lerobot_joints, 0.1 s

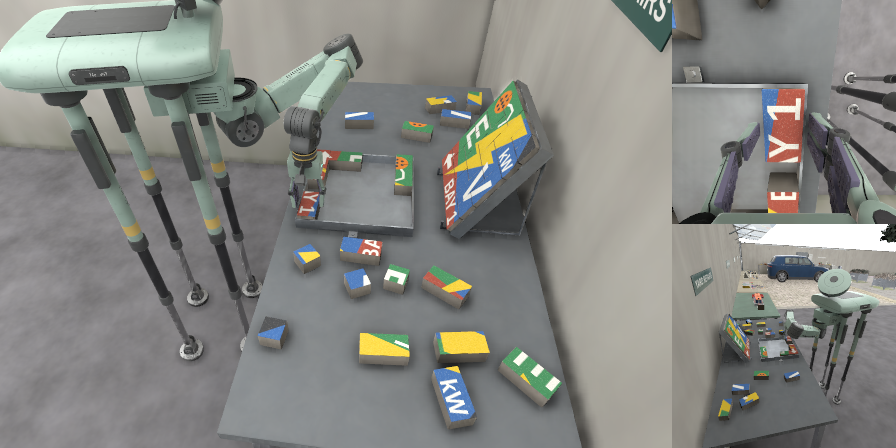R joints -25 109 72 142 64 86 -14, 399 -219 61, 0 0 -100, -97 26 0, 61. Torso joints 571. Base. Camera 373 -1123 858, 8 70 -71, 99 -13 -2
{"j1.pos": -25.0, "j2.pos": 108.9, "j3.pos": 71.6, "j4.pos": 141.7, "j5.pos": 64.2, "j6.pos": 86.1, "j7.pos": -14.0, "grip.pos": 51, "t1.pos": 571.1, "forward.pos": 0.0, "left.pos": 0.0, "turn_left.pos": 0.0}

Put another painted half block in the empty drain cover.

{"j1.pos": -22.2, "j2.pos": 108.3, "j3.pos": 68.1, "j4.pos": 138.8, "j5.pos": 61.7, "j6.pos": 89.9, "j7.pos": -17.7, "grip.pos": 51, "t1.pos": 570.9, "forward.pos": 0.0, "left.pos": 0.0, "turn_left.pos": 0.0}
